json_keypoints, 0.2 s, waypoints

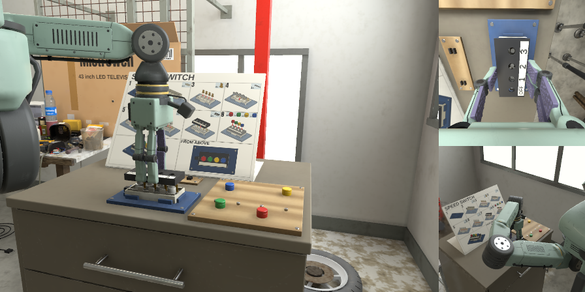R 579 50 57, 0 1 -100, -98 -18 0, 51. Base. Camera 81 -338 246, 88 42 -22, 44 -90 1
{"arm": {"points": [578.5, 48.7, 177.1, 613.8, 56.2, 57.2, 543.7, 43.5, 57.0]}, "base": [0.0, 0.0, 0.000]}

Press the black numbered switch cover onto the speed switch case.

{"arm": {"points": [578.5, 48.6, 173.6, 608.1, 55.2, 53.8, 549.5, 44.6, 53.5]}, "base": [-0.1, 0.0, 0.000]}
